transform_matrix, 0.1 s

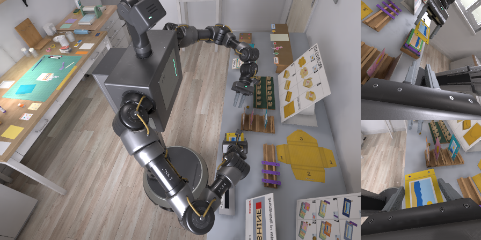R 435 -40 112, 0 78 -63, 99 9 12, 85. L 429 168 150, -18 -82 -55, -90 -10 44, 22. Base. Camera 397 -610 1018, -24 57 -79, 96 24 -12
right matrix: -0.149 0.989 0.003 0.435 0.623 0.092 0.777 -0.040 0.768 0.117 -0.630 0.112; gripper: 0.085
left matrix: 0.410 -0.895 -0.176 0.429 -0.564 -0.097 -0.820 0.168 0.717 0.435 -0.545 0.150; gripper: 0.022
base: 0.000 0.000 0.000

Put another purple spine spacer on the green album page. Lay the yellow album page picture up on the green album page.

right matrix: -0.027 0.999 -0.019 0.432 0.642 0.032 0.766 -0.041 0.766 0.009 -0.643 0.095; gripper: 0.080
left matrix: 0.197 -0.977 -0.078 0.408 -0.607 -0.059 -0.792 0.207 0.770 0.204 -0.605 0.142
